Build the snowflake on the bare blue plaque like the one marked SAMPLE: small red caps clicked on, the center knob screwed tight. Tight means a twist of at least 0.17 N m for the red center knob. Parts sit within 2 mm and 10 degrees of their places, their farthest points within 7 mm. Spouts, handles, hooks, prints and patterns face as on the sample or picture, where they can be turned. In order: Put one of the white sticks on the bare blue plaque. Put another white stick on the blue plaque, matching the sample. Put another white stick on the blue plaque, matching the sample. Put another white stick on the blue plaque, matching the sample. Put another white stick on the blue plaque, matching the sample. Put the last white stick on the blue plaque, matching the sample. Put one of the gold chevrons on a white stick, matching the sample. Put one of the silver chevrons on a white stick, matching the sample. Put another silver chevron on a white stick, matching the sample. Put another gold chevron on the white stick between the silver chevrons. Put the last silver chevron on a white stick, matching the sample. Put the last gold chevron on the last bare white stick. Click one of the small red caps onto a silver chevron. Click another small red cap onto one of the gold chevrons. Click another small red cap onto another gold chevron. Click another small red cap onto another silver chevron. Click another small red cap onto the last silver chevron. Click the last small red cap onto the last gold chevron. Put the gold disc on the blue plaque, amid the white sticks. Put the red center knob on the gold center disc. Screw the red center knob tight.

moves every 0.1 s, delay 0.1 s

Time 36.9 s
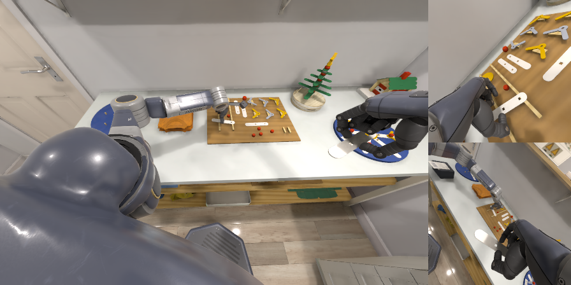C552 R568557297500600500454500589009t517529607i518563609m506545564r490542558l478542553e622548224 L511634397500600500481500402025t516481606i517425607m506456574r490460566l478461559e432575341 E532553

L500513500t500499500i500501500m500501500r501500500
L500512500t500497499i500503499m500500498r500500498l500500498
Rt500503498i501495497 L500509499t500501500i500501500m500499500r499500500l500500501
L499506499t500499500i500503500m500500499r499500499l500500499
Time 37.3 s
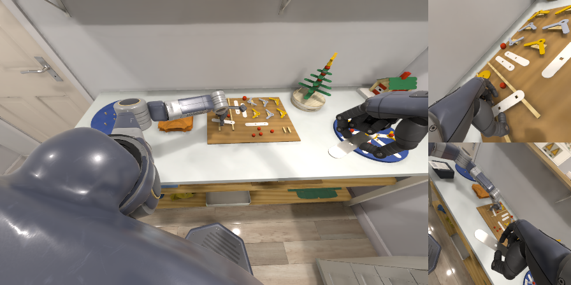C552 R568557297500600500454500589009t517529607i518563609m506545564r490542558l478542553e622548224 L511640397500600500481500402021t516479606i517429607m506457573r490460565l479461558e433578340 E532553

L499503499t501500501i500499501m500500501r500500501l500500501
L499501499t501497500i500502500
Lt501499500i500499500
Li500499500
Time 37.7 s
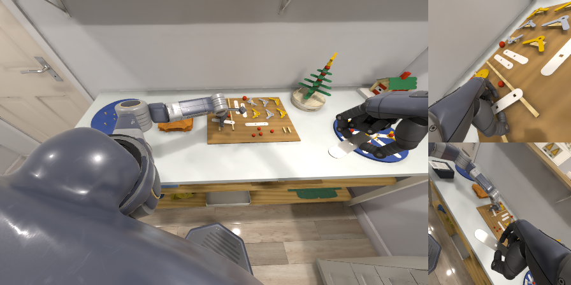C552 R568557297500600500454500589009t517529607i518563608m506545564r490542558l478542553e622548224 L511641397500600500481500402019t517477606i517429607m506456574r490460566l479461559e433579340 E532553

L500499499
Lt500496500i500504500
Lt500495500
Li500505500
Li500505500
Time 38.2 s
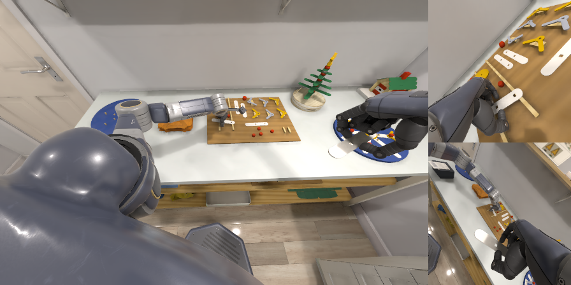C552 R568557297500600500454500589009t517529607i518563608m506545564r490542558l478542553e622548224 L511641397500600500481500402014t517473606i517433607m506456574r490460566l479461559e433579340 E532553

Lt500499500
Lt500498500i500505500
Lt500497500i500505500
Lt500496500i500505500
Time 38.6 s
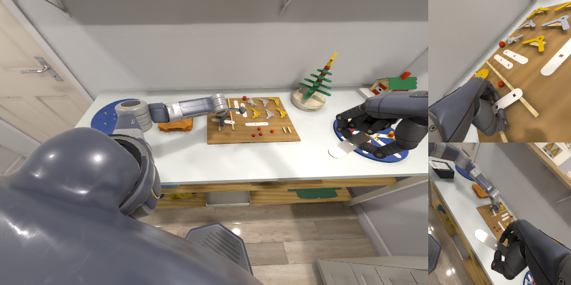C552 R568557297500600500454500589009t517529607i518563608m506545564r490542558l478542553e622548224 L511641397500600500481500402010t517472607i518437608m506456574r490460566l479461559e433579340 E532553

Lt500499499i500502499
Lt501497498i501503497m500500497r500500497l500499498
Ll501500497
Lt500495498i501505498m500500497r500500497l501499497
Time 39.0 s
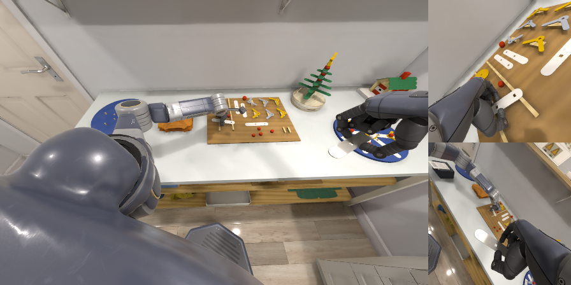C552 R568557297500600500454500589009t517529607i518563608m506545564r490542558l478542553e622548224 L511641397500600500481500402009t518471606i518437608m506456572r490460564l479460557e433579340 E532553

Lm500500497r500500497l501499498
Lm500500497r500500497l500500498
Lm500500497r500500497l500500498
hold
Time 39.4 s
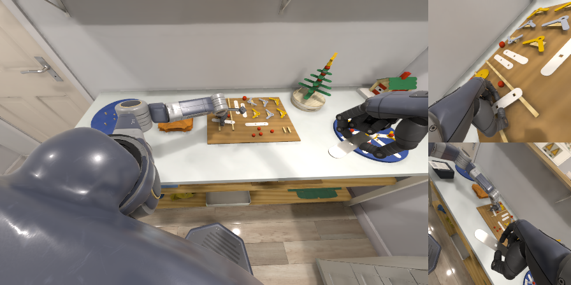C552 R568557297500600500454500589009t517529607i518563608m506545564r490542558l478542553e622548224 L511641397500600500481500402009t518470607i518437608m506456568r490460560l479460555e433579340 E532553

L500498499m500500497r500499498l500499498
L500496499e501496502
L500491499e499493502
L498487499t500497499m500499499r500499499e497493501
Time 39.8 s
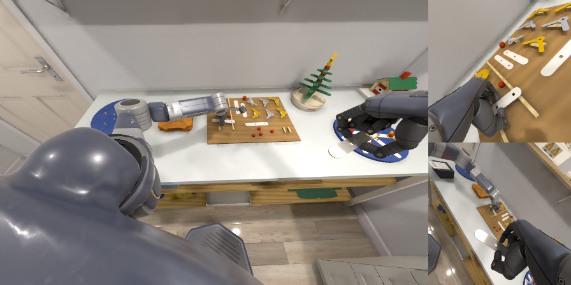C552 R568557297500600500454500589009t517529607i518563608m506545564r490542558l478542553e622548224 L511639397500600500481500402009t518470607i518437608m506456565r490459558l478459553e433577341 E532553

L494484500e495493500
L487483501500499500500e490492498
L475482502e481490494
L465482503e473490489
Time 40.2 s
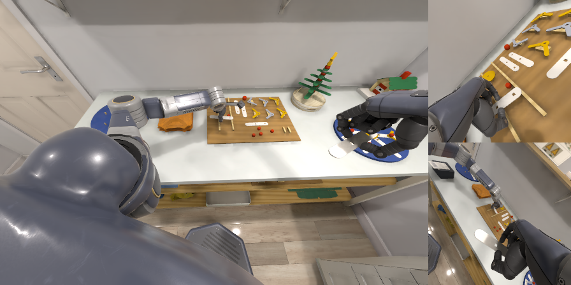C552 R568557297500600500454500589009t517529607i518563608m506545564r490542558l478542553e622548224 L505632397500600500482500402009t518470607i518437608m506455564r490458558l478459553e427573339 E532553

L455481505500499499500e468491484
L450482506e467491481
L447483506500498500500e468491479
L447485505500496500500e471492478
